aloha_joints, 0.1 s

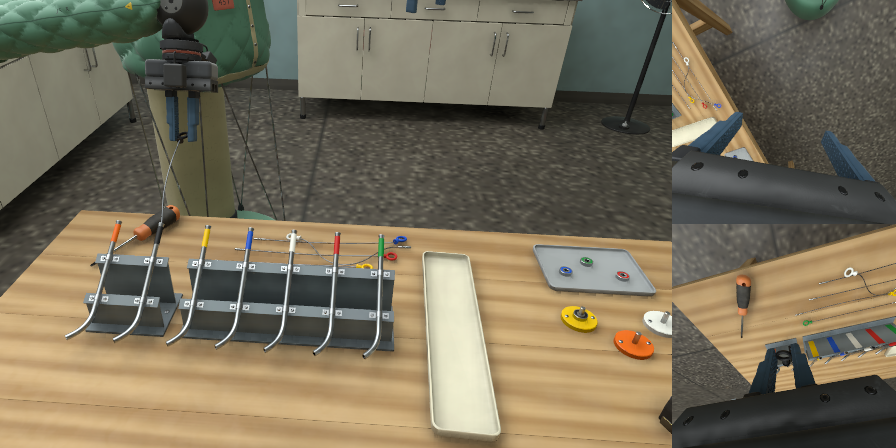R joints 60 82 -52 119 68 -99 88, 650 -584 212, 21 -30 -93, 82 57 0, 21. L joints 106 18 -88 84 -75 98 -113, 813 -66 384, 0 0 -100, 0 100 0, 110. Torso joints 638. Camera 1365 -1078 568, -51 67 -54, 79 62 2
[1.858, 0.320, -1.541, 1.461, -1.317, 1.713, -1.979, 1.00, 1.041, 1.425, -0.901, 2.072, 1.189, -1.721, 1.532, 0.19, 0.638]

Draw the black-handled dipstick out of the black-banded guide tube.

[1.858, 0.320, -1.541, 1.460, -1.317, 1.713, -1.979, 1.00, 1.047, 1.426, -0.907, 2.168, 1.057, -1.764, 1.594, 0.00, 0.638]
